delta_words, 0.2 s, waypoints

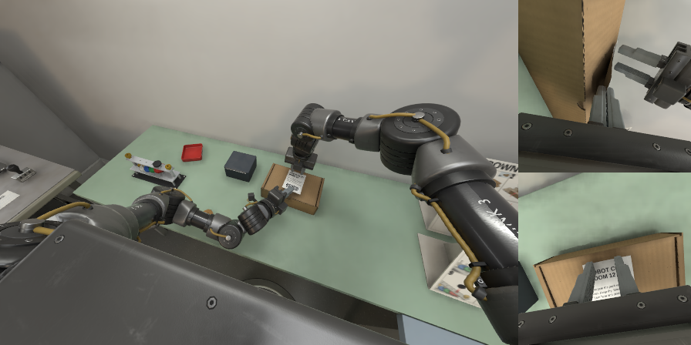R 164 569 469, 8 98 19, 92 0 -38, 30. L 121 575 371, 68 24 69, 17 -97 17, 0. Base. Camera 664, 0 78 63, 100 0 0

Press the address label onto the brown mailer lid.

R down 11 tipaway 0 L up 1 B500500500
